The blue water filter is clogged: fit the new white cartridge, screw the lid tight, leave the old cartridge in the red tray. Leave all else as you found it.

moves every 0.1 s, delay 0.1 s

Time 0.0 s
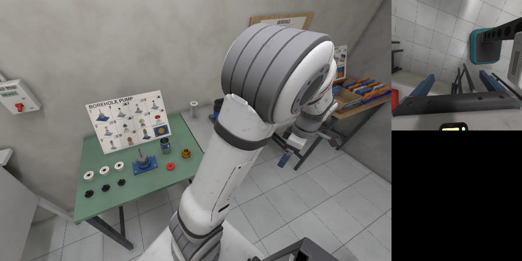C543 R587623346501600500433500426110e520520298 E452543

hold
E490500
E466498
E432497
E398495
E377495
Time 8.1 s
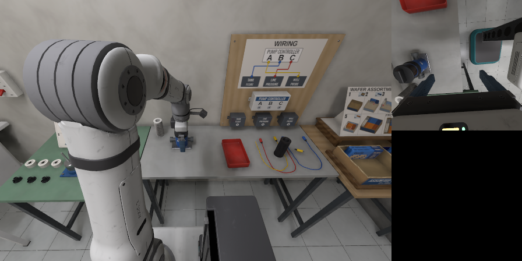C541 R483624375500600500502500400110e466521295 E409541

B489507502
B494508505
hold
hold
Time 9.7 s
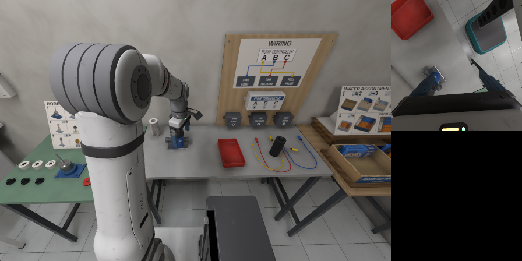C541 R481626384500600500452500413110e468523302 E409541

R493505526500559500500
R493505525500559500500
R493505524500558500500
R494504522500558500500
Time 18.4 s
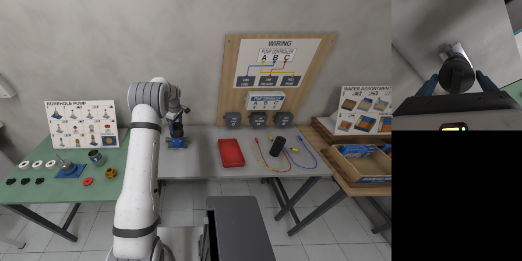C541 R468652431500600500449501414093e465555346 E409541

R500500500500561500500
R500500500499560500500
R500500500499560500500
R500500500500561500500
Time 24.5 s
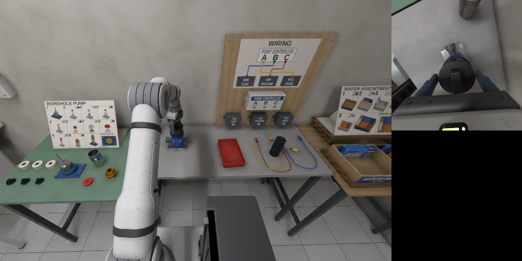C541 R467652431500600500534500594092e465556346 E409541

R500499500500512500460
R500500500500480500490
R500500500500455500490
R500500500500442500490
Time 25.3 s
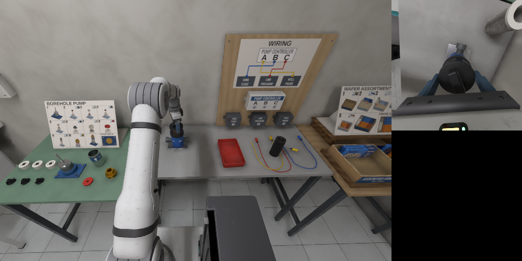C541 R468652431500600500455500590083e465556347 E409541

R500500500500440500500
R500500500500439500500
R500500500500439501500
R500500500500439501500
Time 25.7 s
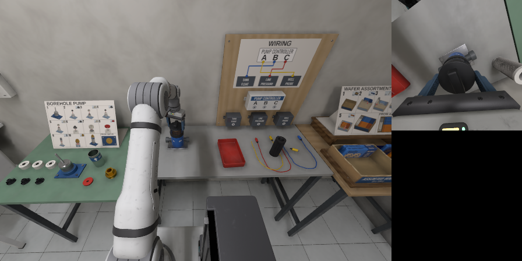C541 R468652431501600500404500527083e465556346 E409541

R500500500500440501500
R500500500500440501500
R500500500500440501500
R500500500500439501500
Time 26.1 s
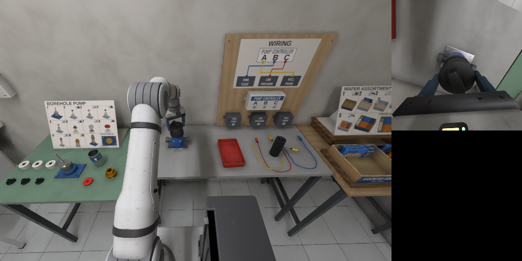C541 R468651431501600500415501447083e465555346 E409541

R499500500500439501500
R499500500500439501500
R499500500499440501500
R499500500499440501500
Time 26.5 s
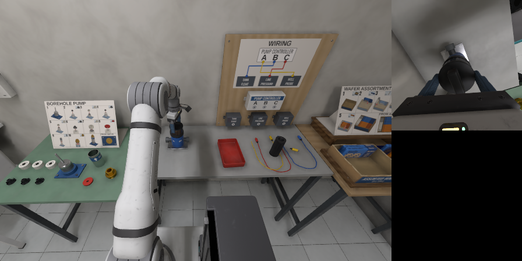C541 R468651432501600501483501401083e465555346 E409541

R499500500499440501500
R499500500499439500500
R499500500499439500500
R500500500499439500500
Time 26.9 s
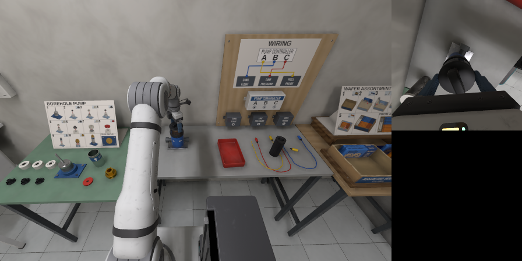C541 R467651432500600501562500421083e465555346 E409541

R500500500499443500510
R500500500499462500500
R500500499500484500500
R500499499500497500500
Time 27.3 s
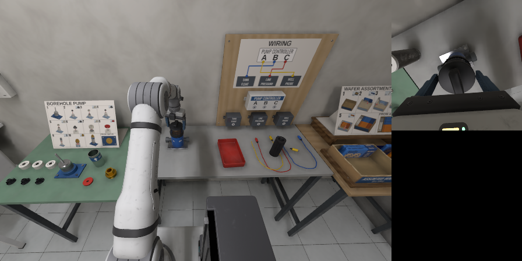C541 R468651432500600500597500474093e465555346 E409541

hold
R500500500
hold
hold
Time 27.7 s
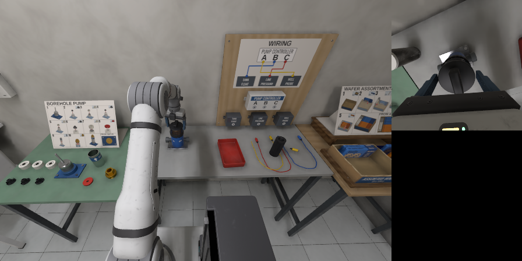C541 R468651431500600500597500475093e465555346 E409541

hold
hold
R500500500500523500500
R500500500500545500500
R500500500500558500500
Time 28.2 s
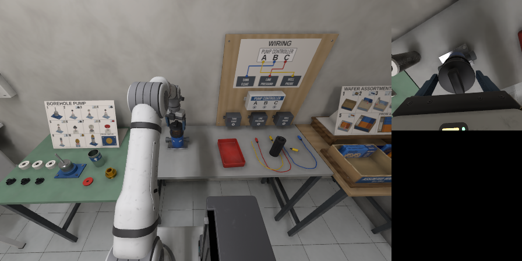C541 R468651431500600500590500457093e465555346 E409541

R500500500500559500500
R500499500500560500500
R500499500499559500500
R500500500499559500500
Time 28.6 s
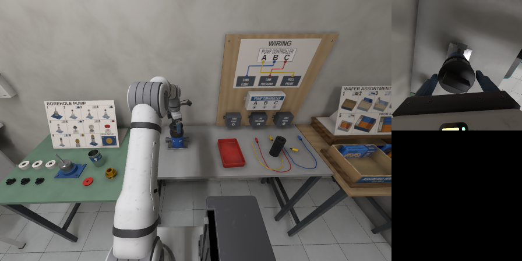C541 R468651431500600501530501405093e465555346 E409541

R500501500500559500500
R500500500500560499500
R500499500500559500500
R499500500500559500500
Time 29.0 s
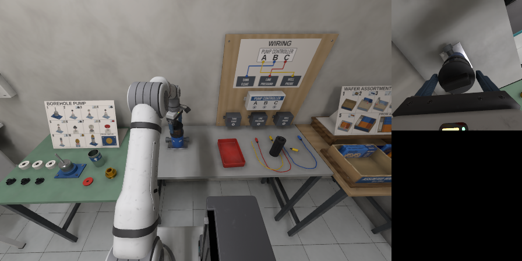C541 R468651431500600500451500413093e465555346 E409541

R500500500500559500500
R500499500499560500500
R500500500500560500500
R500500500500559500500
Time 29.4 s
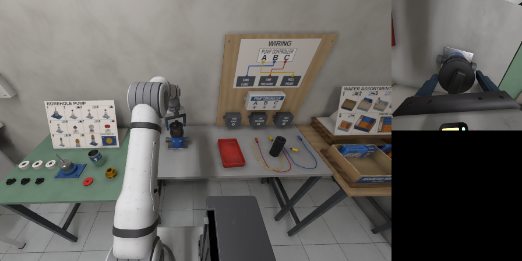C541 R468651431500600500403500476093e465555346 E409541

R499500499500559500500
R500500500500559500500
R500500500500559500500
R500500500500559500500
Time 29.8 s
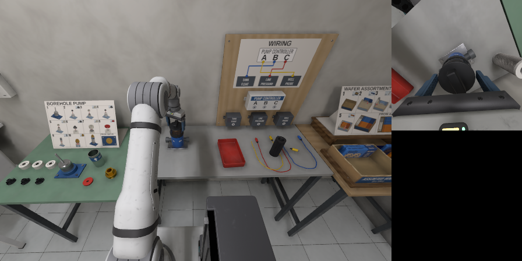C541 R468651431500600500416500555093e465555346 E409541

R500499500500559500500
R500500500500560500500
R500500500500560500500
R500500500500559500500
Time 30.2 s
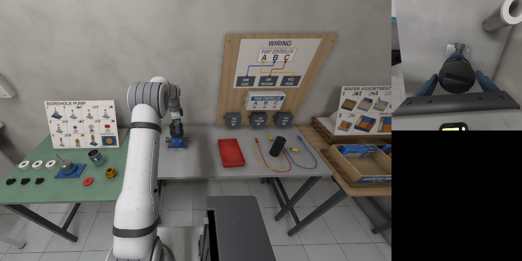C541 R467651431500600500483500599093e465555346 E409541

R500500500500555500460
R500500500500537500460
R500500500500513500460
R500499500500482500460
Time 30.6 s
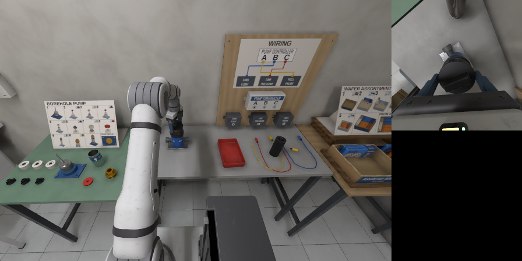C541 R468651431500600500544500590084e465555346 E409541

R500499500500459500490
R500499500500447500490
R500499500500445500490
R500499500500444500500
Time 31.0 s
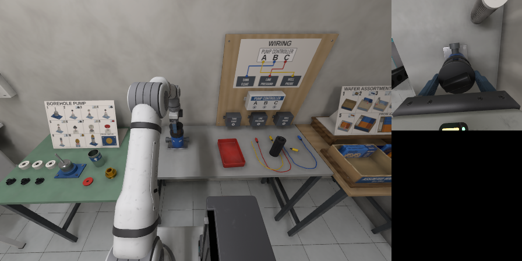C541 R468651431500600500492500600083e465555346 E409541

R500499500500444500500
R500499500500445500500
R500499500500445500500
R500499500500445500500
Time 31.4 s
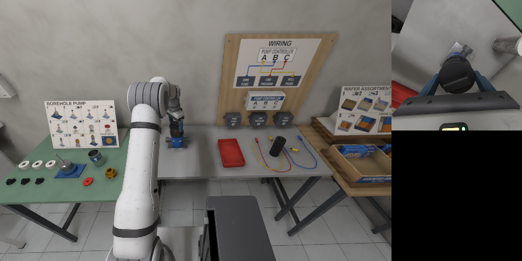C541 R468651431500600500425500566083e465555346 E409541

R500499500500444501500
R500499500500444501500
R500499500500444501500
R500498500500445501500
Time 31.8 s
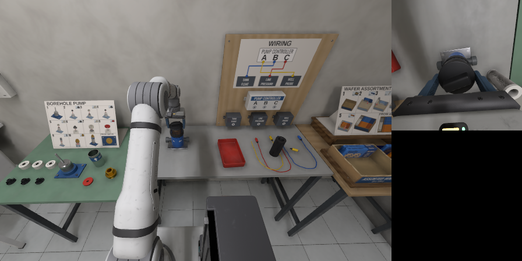C541 R468651431500600500400500495083e465555346 E409541

R500498500500445501500
R500498500500445501500
R500497500500445501500
R500497500500445500500
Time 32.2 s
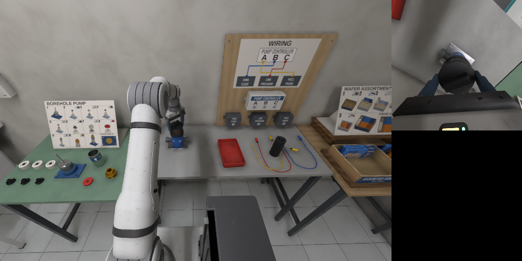C541 R468651431500600500431501427083e465555346 E409541

R500496500500444500500
R500496500500444500500
R500495500500444500500
R500495500500445500500
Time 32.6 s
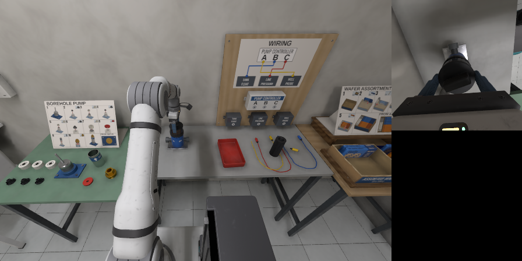C541 R468651431500600501501501400083e465555346 E409541

R500494500500445500500
R500494499500445500500
R500494499500446500500
R500494499500454500500
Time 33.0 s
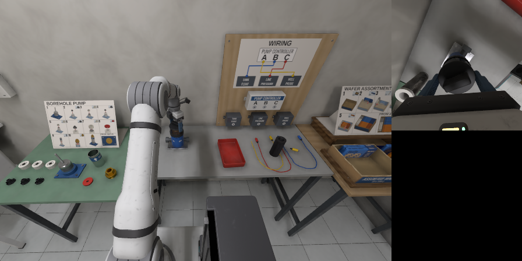C541 R468651431500600501570500429083e465555345 E409541

R500494499500465500500
R500494499500474500500
R500494499500481500500
R500494499500489500500
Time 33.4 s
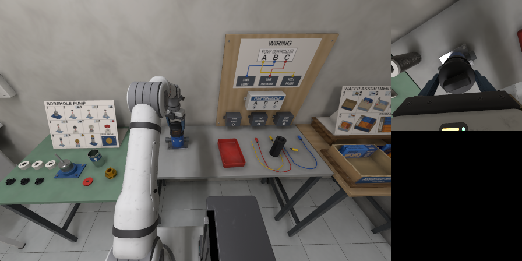C541 R468651431500600500595500468083e465555345 E409541

hold
hold
hold
hold
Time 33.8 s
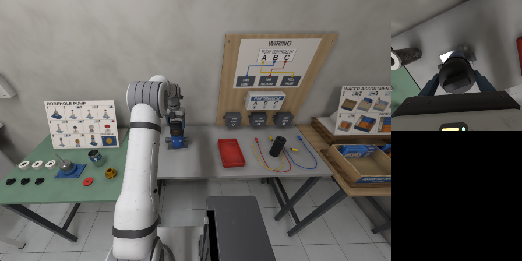C541 R468649431500600501597500474083e465554345 E409541

hold
R500494500
R500486500
R499473499
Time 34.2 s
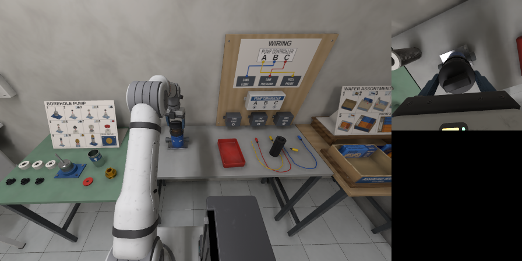C541 R468648431500600500597500474083e465554345 E409541

R499465497
R499465488
R498473476
R497487461
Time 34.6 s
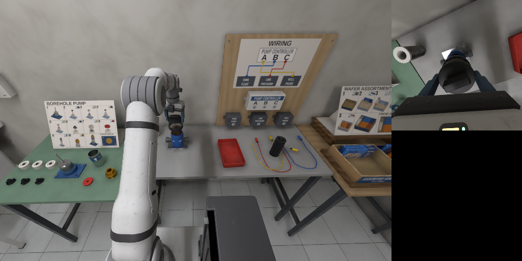C541 R467636428500600501596500474083e465549341 E409541

R496500452499501500500
R496514448
R496523451
R497533458
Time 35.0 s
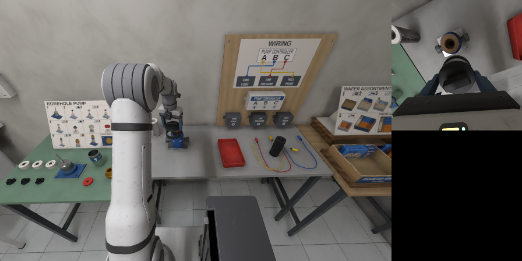C541 R466637410500600500596500473083e464538328 E409541

R497541466500501500500
R498549475
R498552483
R499551490
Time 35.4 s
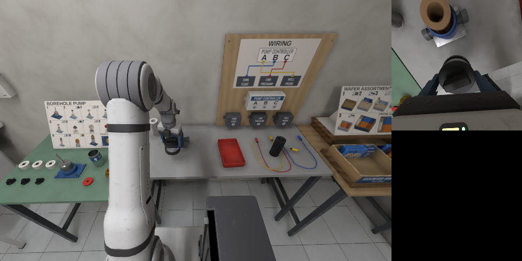C541 R465654397500600500596500472083e464535325 E409541

R500546494
R500537497
R500527499
R500516500
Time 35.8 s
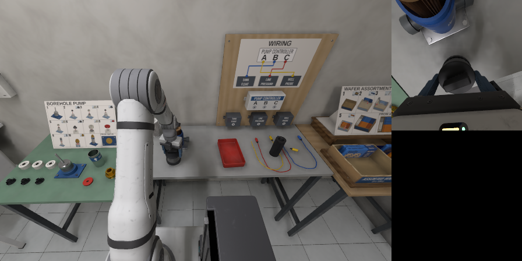C541 R465672395500600500596500472083e464542334 E409541

R500510500500500500516
R500504500
hold
hold
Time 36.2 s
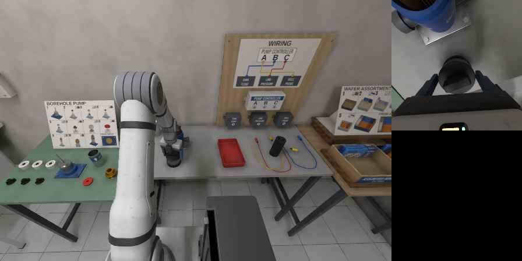C541 R465676395500600500596500472095e464545337 E409541

R500500500
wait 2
R500494500
R500487500500500500497
R500475500
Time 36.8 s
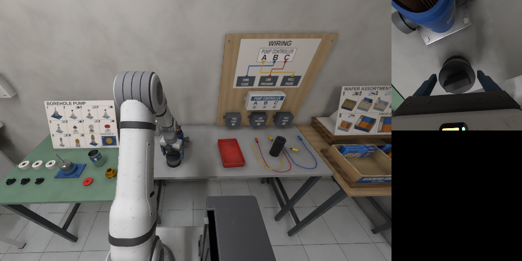C541 R465675395500600500596500472099e464545336 E409541

R500465500500501500495
R500455505
R501451512500500500496
R502454524
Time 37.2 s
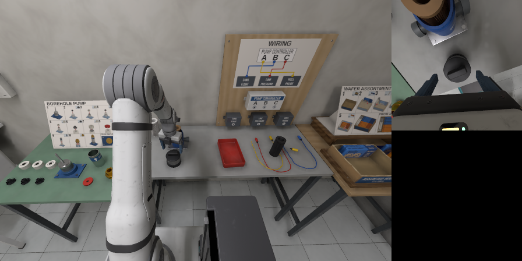C541 R465660396500600500596500471089e464538330 E409541

R503461534500500500497
R503471544
R503480549499501500497
R504491552
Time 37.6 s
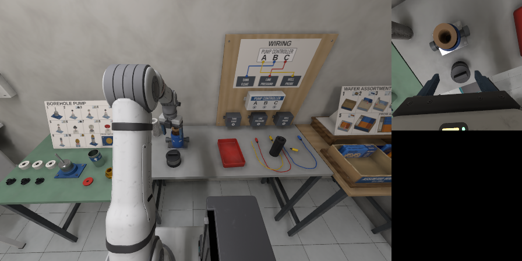C541 R466645411500600500596500471083e464538329 E409541

R504499551500500500497
R504510542501500500500
R502520529
R501527515
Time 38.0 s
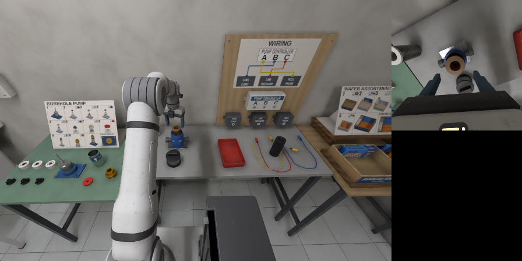C541 R467646429500600500596500471080e465550342 E409541

R500528506501500500497
R500523501
R500517500
R500509499500500500500
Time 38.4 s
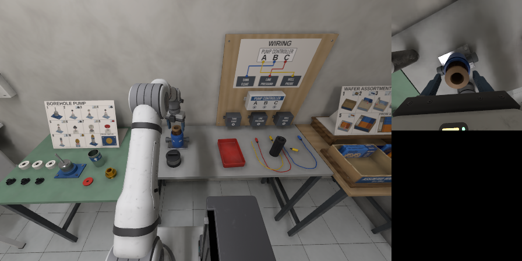C541 R467656431500600500596500471077e465557347 E409541

hold
hold
R500500500500500500460
R500500500500500500460
R500500500500500500460
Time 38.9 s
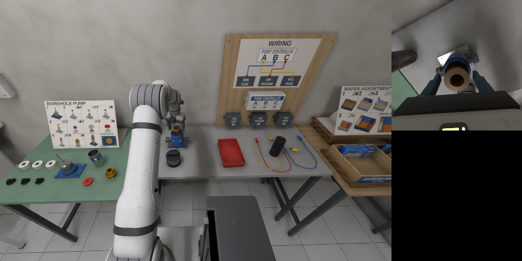C541 R467658431500600500596500471077e465558348 E409541

hold
R500500500500500500460
R500500500500500500460
R500500500500500500490
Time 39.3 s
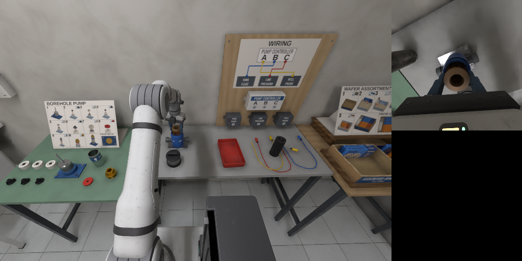C541 R467658431500600500596500471055e465558348 E409541

R500500500500500500490
R500500500500500500490
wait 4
R500494500
R500485500
R500470501
R500459500
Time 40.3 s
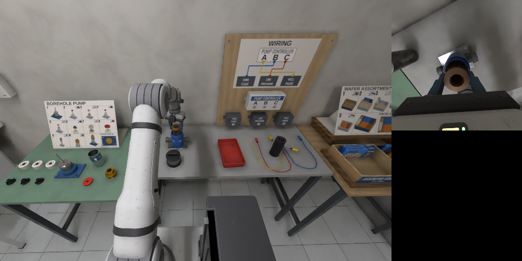C541 R467654431500600500596500471055e465557347 E409541

R500453500
R501453499500501500500
R507460498500504500500
R517469496500508500500
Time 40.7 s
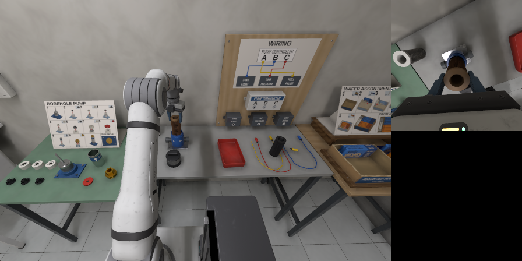C541 R468636431500600500595500470055e465551343 E409541

R533483491500510500500
R547492488500511500500
R556501485500511500500
R558506484499510500500
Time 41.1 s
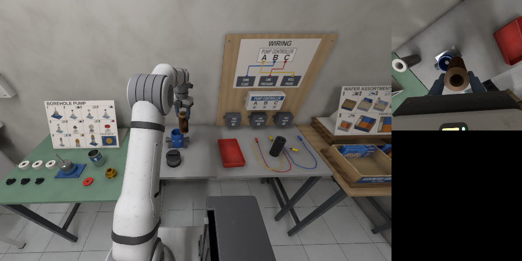C541 R482630427500600501590500457055e470547339 E409541

R557510484499509500500
R557511484500508499500
R557512484500509499500
R557513484500510500500
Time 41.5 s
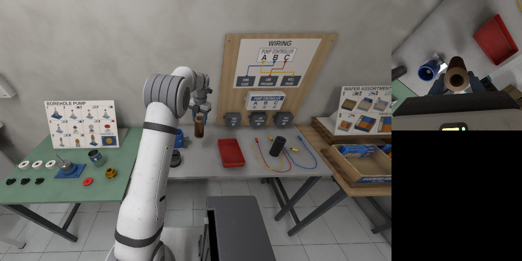C541 R505634421500600500584500446055e480546336 E409541

R557514485500510500500
R557514485500510500500
R556513484500510499500
R555513484500509499500
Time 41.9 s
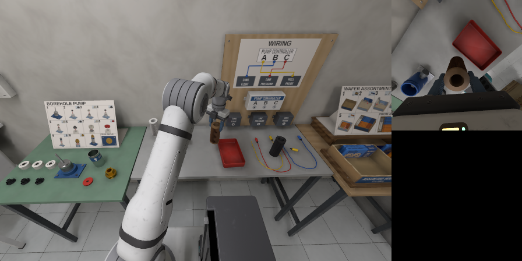C541 R528639415499600500576500435055e491549335 E409541

R553512485500508499500
R548511487500507500500
R535508490
R522505494500502500500
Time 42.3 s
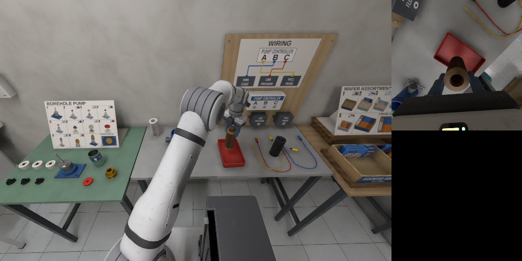C541 R548644409500600500568500427055e502554334 E409541

R510502498500501499500
R503500499
hold
hold
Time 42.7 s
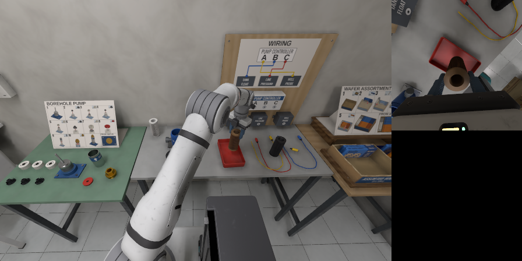C541 R552645408500600500567500426055e505556334 E409541

hold
R500505500
R500513500
R500523500
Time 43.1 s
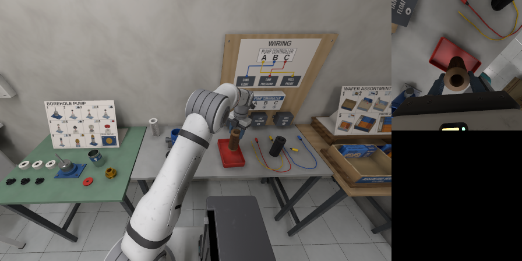C541 R552647408500600500567500426055e505556334 E409541

R500529500
R500528499
R500522500
R500514500
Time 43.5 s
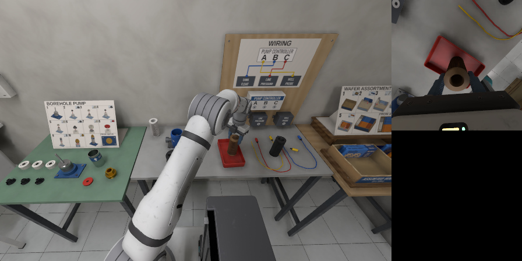C541 R552657408500600500567500426055e507560336 E409541

R499509500500500500524
R499504500
hold
R500501500
